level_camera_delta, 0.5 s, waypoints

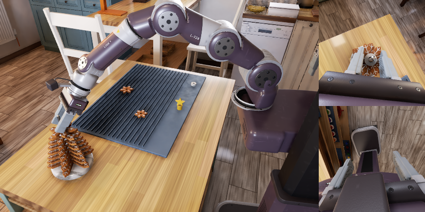R 631 419 795, 0 100 0, 99 0 -14, 94. L -321 502 582, -53 79 -32, -53 -1 85, 37. Base. Camera 693, 0 59 81, 100 -1 0

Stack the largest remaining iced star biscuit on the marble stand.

R500500500500500500500 L539477533500502500503 B500500500
